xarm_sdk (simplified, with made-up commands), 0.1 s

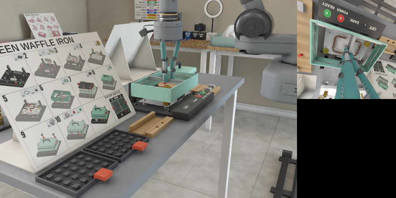R 492 59 99, 0 0 -100, -86 50 0, 15. Base. Camera 43 1014 355, 46 -83 -31, -88 -48 0
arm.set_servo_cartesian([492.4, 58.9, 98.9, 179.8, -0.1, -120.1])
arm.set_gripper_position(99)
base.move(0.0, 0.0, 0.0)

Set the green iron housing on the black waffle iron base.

arm.set_servo_cartesian([491.5, 59.0, 98.0, 179.8, -0.1, -120.1])
arm.set_gripper_position(51)
base.move(0.0, -0.2, 0.0)
